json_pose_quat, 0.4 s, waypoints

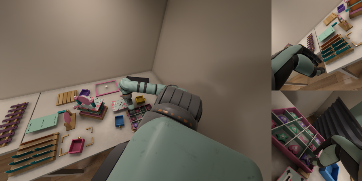R 235 -346 49, 0 0 -100, -79 62 0, 6, tips 13 26 105, 13 53 106, 5 37 58. L 423 238 195, 0 0 -100, -93 38 0, 14, tips 13 -26 105, 17 -52 106, 3 -52 106. Base. Head -59 46. Camera 65 -69 637, 31 -59 -75, -85 -52 5
{"right": {"position": [0.235, -0.346, 0.049], "rotation": [0.002, -0.439, 0.899, -0.001], "gripper": 0.006, "thumb": [0.013, 0.026, 0.105], "index": [0.013, 0.053, 0.106], "middle": [0.005, 0.037, 0.058]}, "left": {"position": [0.423, 0.238, 0.195], "rotation": [0.002, -0.558, 0.830, 0.000], "gripper": 0.014, "thumb": [0.013, -0.026, 0.105], "index": [0.017, -0.052, 0.106], "middle": [0.003, -0.052, 0.106]}, "base": [0.000, 0.000, 0.000], "head": [-1.024, 0.810]}

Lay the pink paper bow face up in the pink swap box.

{"right": {"position": [0.235, -0.346, 0.055], "rotation": [0.001, -0.439, 0.899, 0.000], "gripper": 0.002, "thumb": [0.012, 0.029, 0.105], "index": [0.013, 0.049, 0.106], "middle": [0.005, 0.036, 0.062]}, "left": {"index": [0.017, -0.053, 0.106]}, "head": [-1.023, 0.810]}
